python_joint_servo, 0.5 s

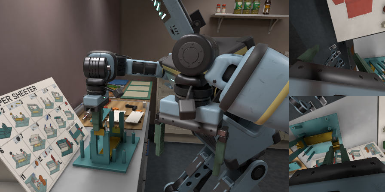R joints 124 1 -85 77 -86 96 -79, 498 66 166, 0 0 -100, 40 92 0, 20. L joints 150 89 -93 127 -72 112 -93, 329 418 240, 0 0 -100, 70 -71 -1, 110. Torso joints 378. Base. Camera 506 747 471, -24 -93 -27, -97 24 3
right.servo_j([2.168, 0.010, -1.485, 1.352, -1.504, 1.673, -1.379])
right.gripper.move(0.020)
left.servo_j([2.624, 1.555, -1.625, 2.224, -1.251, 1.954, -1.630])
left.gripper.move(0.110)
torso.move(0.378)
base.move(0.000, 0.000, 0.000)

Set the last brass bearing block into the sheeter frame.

right.servo_j([2.078, 0.018, -1.570, 1.374, -1.573, 1.570, -1.372])
right.gripper.move(0.010)
